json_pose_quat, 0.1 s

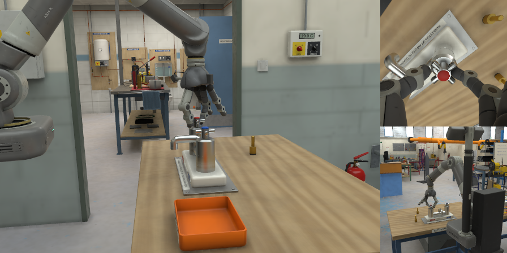R 629 47 161, 0 0 -100, 81 58 0, 36, tips 0 -36 175, 30 120 161, 0 23 177, -30 120 161. Camera 304 -1018 349, 27 95 -19, 96 -28 -3
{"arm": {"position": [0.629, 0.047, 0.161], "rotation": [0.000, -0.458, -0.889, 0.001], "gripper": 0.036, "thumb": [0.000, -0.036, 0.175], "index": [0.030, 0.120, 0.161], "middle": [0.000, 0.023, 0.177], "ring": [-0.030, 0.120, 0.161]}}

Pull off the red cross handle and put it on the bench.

{"arm": {"position": [0.629, 0.047, 0.159], "rotation": [-0.001, -0.457, -0.889, 0.000], "gripper": 0.024, "thumb": [0.000, -0.025, 0.173], "index": [0.030, 0.122, 0.159], "middle": [0.000, 0.014, 0.174], "ring": [-0.030, 0.122, 0.159]}}
